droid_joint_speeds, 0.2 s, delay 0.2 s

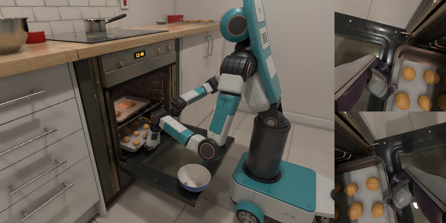R joints 72 14 -83 91 -153 83 38, 605 53 54, 72 36 -60, -37 -52 -77, 24, tips 15 28 122, 21 68 123, 4 67 123, -13 67 119, -27 69 108. L joints 27 18 -6 106 13 -85 150, 604 249 54, 71 -36 -60, 37 -53 76, 24, tips 15 -28 122, 21 -68 123, 4 -67 123, -13 -67 120, -27 -69 108. Torso joints 22. Camera -61 1005 734, 50 -75 -44, -84 -55 -3

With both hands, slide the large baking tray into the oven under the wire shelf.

[0.25, -0.13, -0.09, -0.51, 0.27, -0.30, -0.17, 0.75, 0.000, 0.000, 0.000, 0.000, -0.005, -0.004, 0.000, 0.000, 0.000, 0.000, 0.000, 0.000, 0.000, 0.000, 0.000, 0.38, -0.07, -0.06, -0.48, -0.01, 0.09, -0.07, 0.75, 0.000, 0.000, 0.000, 0.000, 0.000, 0.000, 0.000, 0.000, 0.000, 0.000, 0.000, 0.000, 0.000, 0.000, 0.000, 0.002]
